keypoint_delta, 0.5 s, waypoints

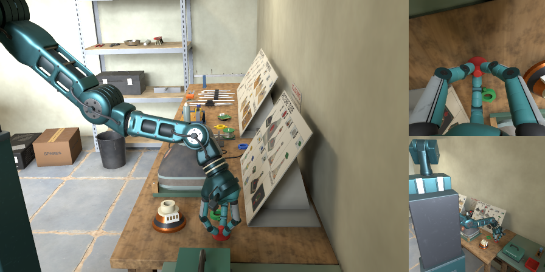R 27 548 777, 0 100 0, -73 0 69, 13, tips 0 -14 153, 14 8 153, -13 8 153. Base. Camera 1332, -1 36 93, 100 3 0

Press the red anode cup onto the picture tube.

R500500500490501509509501491t500509495i489494494m512493493 B500500500
